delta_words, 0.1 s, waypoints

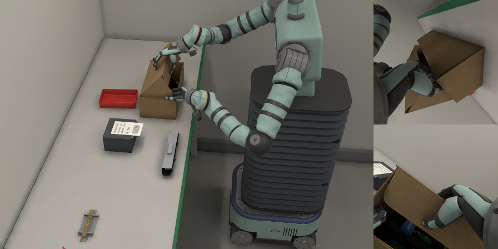R -97 1096 1678, -27 94 -21, -96 -26 10, 48, tips 13 8 104, 18 68 105, 4 70 105. L -80 1161 1573, -95 29 10, -11 0 -99, 0, tips 12 -32 104, 18 -41 105, 7 -42 103. Base. Camera 1270, 0 64 77, 100 0 0

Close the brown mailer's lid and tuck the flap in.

R left 3 down 3 tipright 2 close 3t499502500i500498500m500498500 L left 1 near 1 tipright 1t500501500i500499500m500499500 B500500500
